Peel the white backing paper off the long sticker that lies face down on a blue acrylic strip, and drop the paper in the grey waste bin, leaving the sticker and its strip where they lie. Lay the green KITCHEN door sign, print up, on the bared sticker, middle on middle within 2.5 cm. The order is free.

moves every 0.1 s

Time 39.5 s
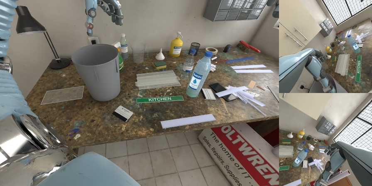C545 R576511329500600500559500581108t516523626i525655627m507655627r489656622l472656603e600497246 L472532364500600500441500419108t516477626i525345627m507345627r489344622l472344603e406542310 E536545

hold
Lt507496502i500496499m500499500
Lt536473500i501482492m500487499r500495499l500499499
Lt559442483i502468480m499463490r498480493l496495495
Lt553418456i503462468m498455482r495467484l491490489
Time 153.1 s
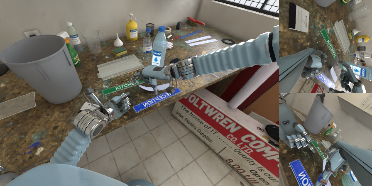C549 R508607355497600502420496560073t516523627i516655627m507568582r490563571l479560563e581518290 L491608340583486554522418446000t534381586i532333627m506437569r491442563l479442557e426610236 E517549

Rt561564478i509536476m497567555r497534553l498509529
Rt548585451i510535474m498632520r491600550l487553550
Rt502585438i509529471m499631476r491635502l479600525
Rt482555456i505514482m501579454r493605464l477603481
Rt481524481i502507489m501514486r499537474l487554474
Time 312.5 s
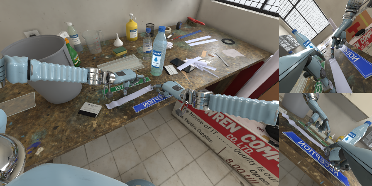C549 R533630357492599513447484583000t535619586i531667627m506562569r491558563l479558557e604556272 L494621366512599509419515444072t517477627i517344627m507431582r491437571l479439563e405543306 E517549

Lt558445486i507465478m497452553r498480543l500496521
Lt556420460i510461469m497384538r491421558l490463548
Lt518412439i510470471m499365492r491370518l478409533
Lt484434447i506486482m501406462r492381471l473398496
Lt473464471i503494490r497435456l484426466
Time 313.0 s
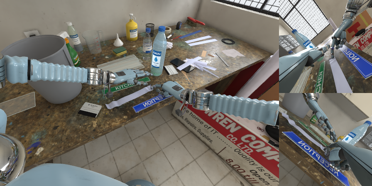C549 R533630357492599513447484583000t535619586i532667627m506562569r491558563l479558557e604556272 L494621366512599509419515444056t569367565i529298590m505291604r481304602l456342598e405543306 E517549

Lt487490493i501499498m500493492l494471474
Ri499500501 Lt494501506i502507510m500529525r501506508l500493491
Lt493508515i503518524m500601535r504558541l504525523
Lt485513519i503525528m501640488r508623525l517583529
Lt477515516i501527526m501610445r509630461l523610488
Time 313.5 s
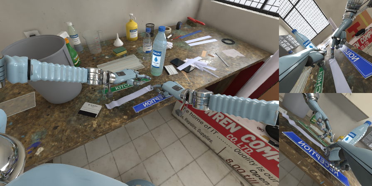C549 R533630357492599513447484583000t535619586i532667627m506562569r491558563l479558557e604556272 L494621366512599509419515443000t550371579i532318615m505417618r486393629l466385613e405543306 E517549

Lt483511510m501547442r506582436l516583451
Ri500498500 Lt490505502r502523454l510531450
Lt496503503i500504503m500502491
Lt498502502m500500493r500500493l502499493
Lt499502501m500499494r500498495
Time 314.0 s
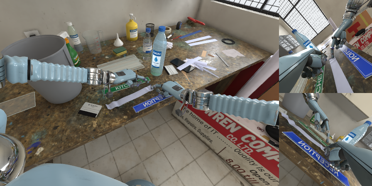C549 R533630357492599513447484583000t535619586i532666627m506562569r491558563l479558557e604556272 L494621366512599509419515443000t535380586i532333627m506438571r491443566l479442557e405543306 E517549

Lr500499495
hold
hold
hold
Ri501500501 L503509499
L506517498
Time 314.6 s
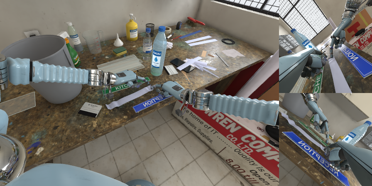C549 R533630357492599513447484583000t535619586i532667627m506562569r491558563l479558557e604556272 L495624366512599509419515444000t535381586i532333627m506437569r491442563l479442556e406545306 E517549

L506518499
L505514499
L502509500
Ri499499500 L500505500
L500503500
